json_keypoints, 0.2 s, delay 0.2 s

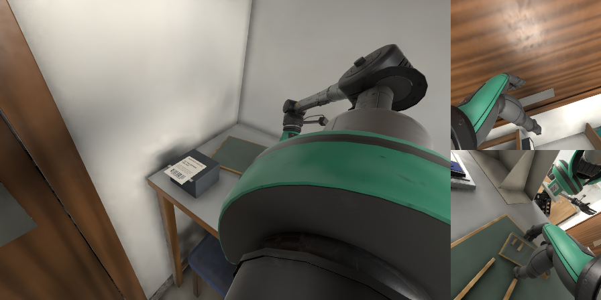R 109 -627 930, -4 12 -99, -34 93 13, 71, tips 15 4 124, 23 89 125, 6 91 125, -10 40 67, -21 39 59. L 346 221 1103, 21 -91 36, -98 -19 8, 96, tips 15 12 123, 21 -106 124, 4 -106 125, -13 -107 122, -28 -104 102. Base. Head -60 33. Camera 83 -77 1351, 37 -73 -58, -86 -50 8
{"right": {"points": [113.7, -642.4, 1048.7, 124.8, -669.9, 923.8, 93.4, -585.0, 935.7], "thumb": [15.1, 3.6, 124.2], "index": [23.5, 89.4, 125.5], "middle": [5.9, 90.5, 125.4], "ring": [-9.9, 40.0, 66.5], "little": [-21.1, 39.5, 59.3]}, "left": {"points": [320.7, 329.9, 1059.8, 289.0, 209.6, 1107.7, 402.4, 232.0, 1098.8], "thumb": [15.1, 12.0, 123.1], "index": [21.1, -105.7, 124.2], "middle": [4.0, -106.2, 125.3], "ring": [-12.6, -106.9, 121.5], "little": [-28.1, -104.4, 102.2]}, "base": [0.0, 0.0, 0.000], "head": [-1.048, 0.575]}

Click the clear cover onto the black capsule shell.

{"right": {"points": [113.9, -643.0, 1046.5, 120.9, -659.3, 923.0, 97.2, -595.3, 932.4], "thumb": [15.0, 17.0, 124.1], "index": [23.5, 77.1, 125.5], "middle": [5.9, 77.9, 125.4], "ring": [-9.8, 40.1, 66.9], "little": [-21.6, 39.5, 59.4]}, "left": {"points": [320.9, 329.4, 1060.2, 289.1, 209.1, 1108.1, 402.6, 231.5, 1099.2]}, "base": [0.1, -0.1, 0.000], "head": [-1.045, 0.575]}
